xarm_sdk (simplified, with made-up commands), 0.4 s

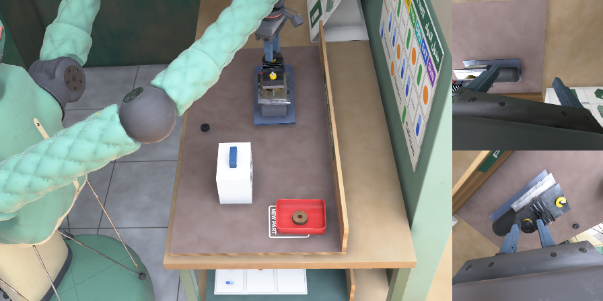R 664 460 191, 0 0 -100, -14 -99 0, 37. L 533 619 237, 0 0 -100, 0 100 0, 110. Camera 1005 -724 1125, -27 62 -73, 95 31 -9
right.set_servo_cartesian([664.0, 460.1, 190.7, 179.8, 0.2, -8.0])
right.set_gripper_position(288)
left.set_servo_cartesian([533.4, 619.3, 237.3, -179.9, -0.1, -179.9])
left.set_gripper_position(850)

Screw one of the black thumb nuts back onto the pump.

right.set_servo_cartesian([664.2, 460.2, 190.7, 180.1, 0.2, 44.1])
left.set_servo_cartesian([533.3, 619.2, 237.5, -180.0, 0.0, -179.9])
